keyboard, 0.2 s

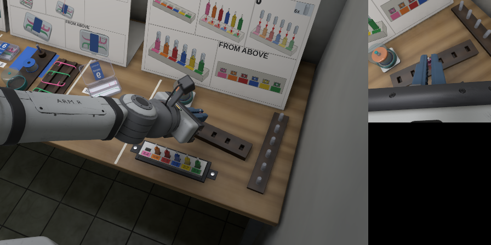R 15 632 422, 54 69 48, 64 3 -77, 5. Base. Camera 741, -3 84 54, 100 3 0

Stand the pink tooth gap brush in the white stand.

> a23 s1 i1 e8 j1 x5
